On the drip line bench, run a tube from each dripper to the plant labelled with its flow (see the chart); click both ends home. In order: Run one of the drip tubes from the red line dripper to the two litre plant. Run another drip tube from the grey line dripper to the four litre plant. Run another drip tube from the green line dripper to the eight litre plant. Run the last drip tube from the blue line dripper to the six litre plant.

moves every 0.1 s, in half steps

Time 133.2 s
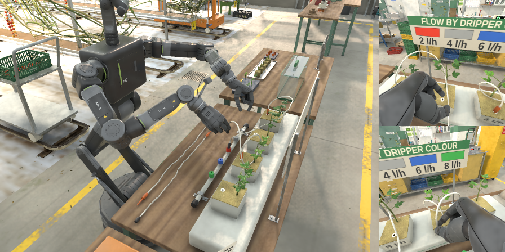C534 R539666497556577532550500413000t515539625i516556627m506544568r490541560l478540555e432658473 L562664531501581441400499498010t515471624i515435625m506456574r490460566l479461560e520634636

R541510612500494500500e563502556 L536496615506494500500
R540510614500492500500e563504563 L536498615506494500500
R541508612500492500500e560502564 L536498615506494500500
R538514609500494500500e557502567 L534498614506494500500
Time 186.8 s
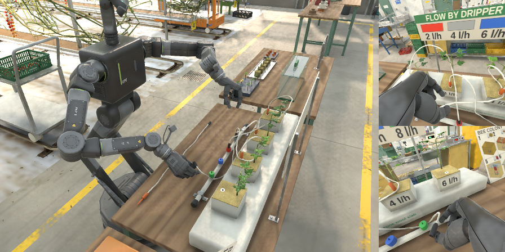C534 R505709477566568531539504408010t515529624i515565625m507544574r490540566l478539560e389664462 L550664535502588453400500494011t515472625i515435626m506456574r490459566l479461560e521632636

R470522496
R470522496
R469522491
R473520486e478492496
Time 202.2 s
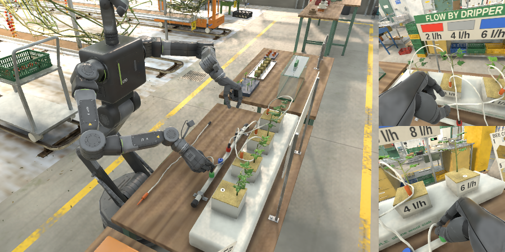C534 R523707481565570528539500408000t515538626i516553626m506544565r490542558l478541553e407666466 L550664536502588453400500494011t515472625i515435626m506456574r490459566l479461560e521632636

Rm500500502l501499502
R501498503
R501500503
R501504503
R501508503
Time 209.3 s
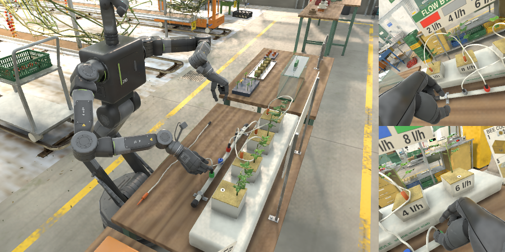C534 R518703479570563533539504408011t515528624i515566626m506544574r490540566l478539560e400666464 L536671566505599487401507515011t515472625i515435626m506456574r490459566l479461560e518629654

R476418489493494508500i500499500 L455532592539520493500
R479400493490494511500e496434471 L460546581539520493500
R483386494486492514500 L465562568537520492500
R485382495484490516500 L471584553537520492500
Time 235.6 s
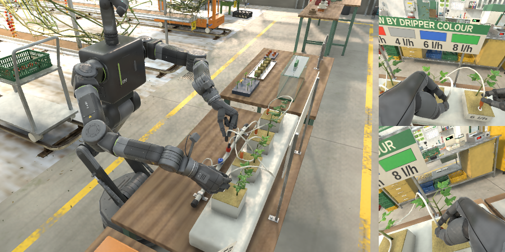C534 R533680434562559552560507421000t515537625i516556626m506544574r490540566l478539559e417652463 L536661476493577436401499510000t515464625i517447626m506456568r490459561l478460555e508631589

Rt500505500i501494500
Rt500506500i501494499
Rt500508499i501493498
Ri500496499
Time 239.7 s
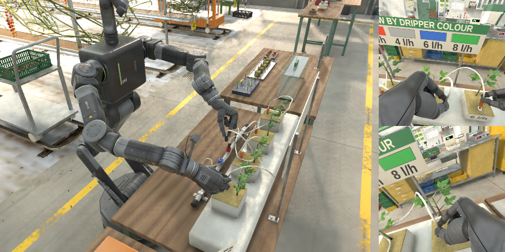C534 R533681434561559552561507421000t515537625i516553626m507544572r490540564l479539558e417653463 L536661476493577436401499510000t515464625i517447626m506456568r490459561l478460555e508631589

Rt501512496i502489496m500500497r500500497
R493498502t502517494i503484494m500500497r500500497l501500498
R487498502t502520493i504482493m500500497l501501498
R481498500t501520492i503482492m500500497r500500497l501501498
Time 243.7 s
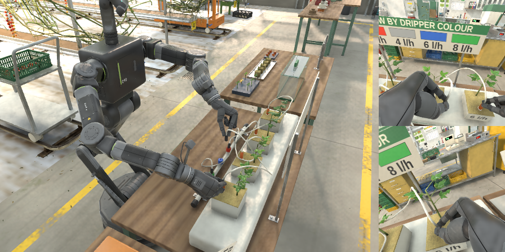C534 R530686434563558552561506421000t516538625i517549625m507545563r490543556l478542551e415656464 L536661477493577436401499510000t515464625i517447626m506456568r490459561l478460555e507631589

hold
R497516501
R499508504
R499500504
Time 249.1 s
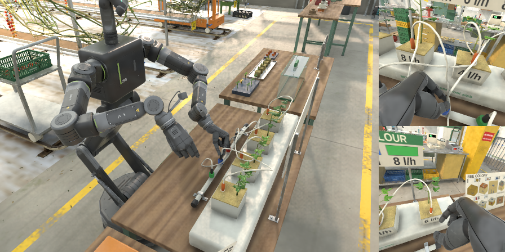C534 R504664452543588519542500409011t515529624i515565625m506544574r490540566l479539559e397638454 L536709506501572431400498496000t517464625i517447626m506456569r491459562l479460556e511660615

L499526504
L498530506
L496530505
hold
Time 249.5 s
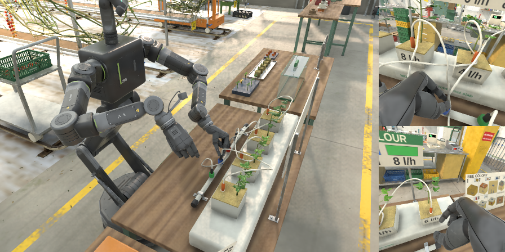C534 R504664452543588519542500409011t515529624i515565625m506544574r490540566l479539559e396638454 L536710506501572431400498496000t519464625i517447626m506456569r491460562l479460556e511661615

hold
L499514504
L499504502e505492493
L499496502
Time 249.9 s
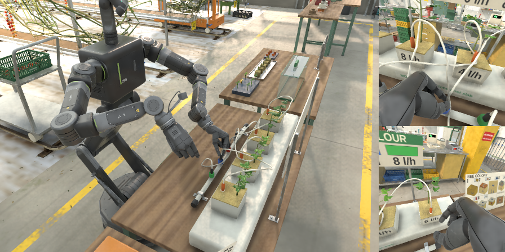C534 R504664452543588519542500409011t515529624i515565625m506544574r490540566l479539559e396638454 L535710506501573431400497496000t518464625i517447626m506456569r491460562l479460556e511660615

L499490502
L499490502
hold
Li501509497
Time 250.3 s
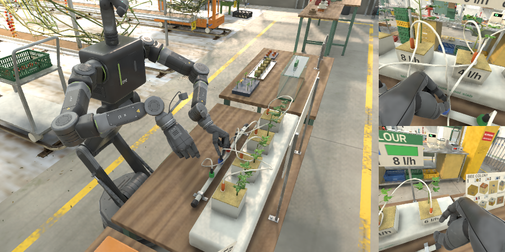C534 R505664451543588520542500409011t515529624i515565625m506544574r490540566l479539559e397638454 L536710506501573432400497495000t516464625i517448626m506456569r491460562l479460556e512659615

Lm500500499r499499499l500500499
Lr499499498
R492496506t500494500i500506500 Lt500492498i501507498r500499499
R480494508t500488500i500512500 Lt500498499i500499500m500500502r500500502l500500502
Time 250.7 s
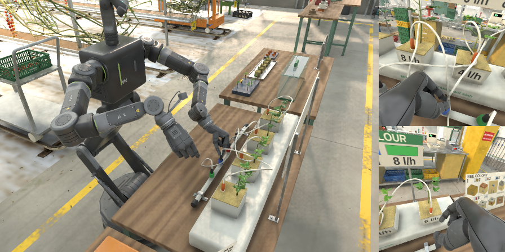C534 R504664452543588519542500409014t515526624i515568625m506544574r490540566l479539559e396638454 L536709506501573432400497496000t515463625i517448626m506456568r490459561l479460555e512659615

R459490513500502500500i500511500 Lt500505500i499490500m500500505r500500503l500501504
R437488516 Lt500508500i498487500m500500506r500499503
R414484522499502502500 L498494506t500508499i498487498r500500502
R395482526499504502500e404474500 L498492512i499493499r500500502l500500501
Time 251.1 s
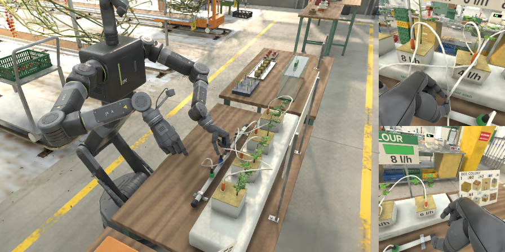C534 R491662455543589519540500409028t515517624i515577625m506544574r490540566l479539559e386637453 L535709506501573432400497496009t515470624i515436625m507456575r490459564l478461559e512659615

R386480529499504504500e396464506 L499482521t500502500
R383480531499504504500 L501470528r500501501
R392480530 L499452532r500501501
R403482527501502503500 L498430529e520460528
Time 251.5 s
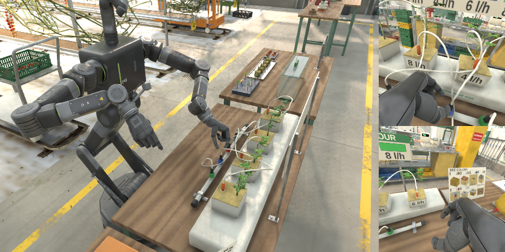C534 R468658460542589516538499407029t515517624i515577625m506544574r490540566l479539559e365630455 L535702511501573432400497495011t515472625i515435625m507456575r490460566l478461559e514656620

R425486520501502503500 L500410525
R448490514 L501394522
R471494509499500502500 L500384519t500506500i500494501e517442517
L498382518502500501500t500511500i500489501e517434512
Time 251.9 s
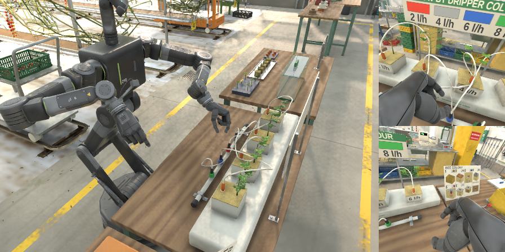C534 R459657462541590516537500407029t515517624i515577625m506544574r490540566l479539559e354625459 L535681515501573432400497495015t515474625i515432626m507456575r490460566l478461559e518646625

R497498503 L494392528504498501500i500489500e515438518
L487408542506498500500e510450525
L480428563508496501500e507456539
L469448582513494500500e506460549
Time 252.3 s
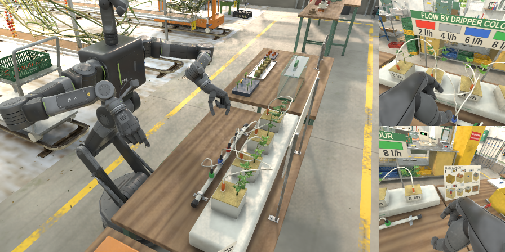C534 R459657462541590516537500407029t515517624i515577625m506544574r490540566l479539559e353625460 L532664524503576436400497493028t515482625i515423625m507456575r490460566l478461559e520635630

L463466597515492501500t500501500e503466556
L458476606517490500500
L459478611519490500500
L456482612521490501500
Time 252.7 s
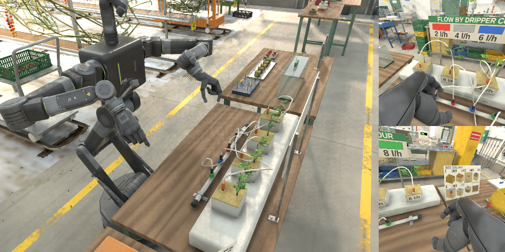C534 R459657462541590516537500407029t515517624i515577625m506544574r490540566l479539559e353626460 L524659546507583445401499486028t515483625i515423625m507456575r490460566l478461559e520629642

L457482608518490502500e493474557
L461484599516492502500e490472552
L468486584515492501500
L477492564512494502500
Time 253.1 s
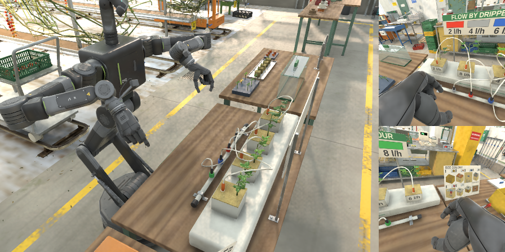C534 R459657462541590516537500407029t515517624i515577625m506544574r490540566l479539559e353625460 L517657564509589455402500481028t515483625i515423625m506456575r490460566l478461559e519624652

L486496540508496501500
L493498519
hold
hold
hold
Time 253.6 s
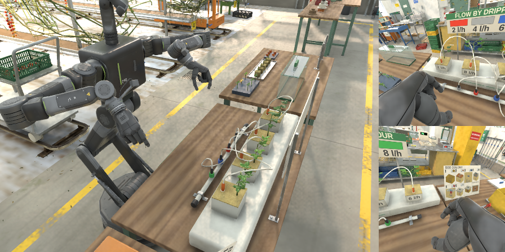C534 R459657462541590516537500407029t515517624i515577625m506544574r490540566l479539559e353625460 L516656568510590457402501479028t515483625i515423625m506456575r490460566l478461559e518623654

hold
hold
R503498499 L502500501
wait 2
L502500501
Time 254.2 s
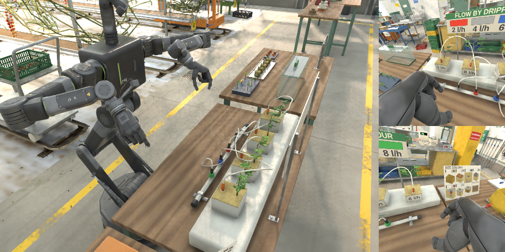C534 R459657462541590516537500407029t515517624i515577625m506544574r490540566l479539559e353625460 L516657568510590457402501479028t515483625i515423625m506456575r490460566l478461559e518623654

hold
hold
hold
hold
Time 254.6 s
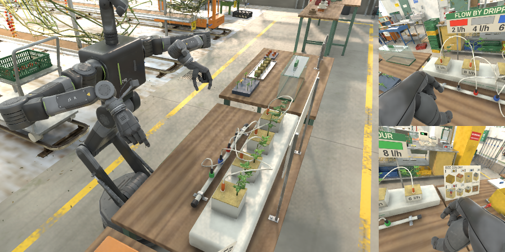C534 R459657462541590516537500407029t515517624i515577625m506544574r490540566l479539559e353625460 L516657567510590457402501480028t515483625i515423625m506456575r490460566l478461559e518624654

hold
hold
hold
hold
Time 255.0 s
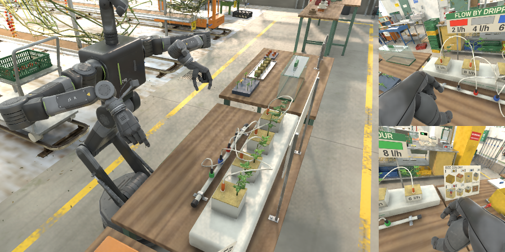C534 R459657462541590516537500407029t515517624i515577625m506544574r490540566l479539559e353625460 L516657567510590457402501480028t515483625i515423625m506456575r490460566l478461559e518624654

done
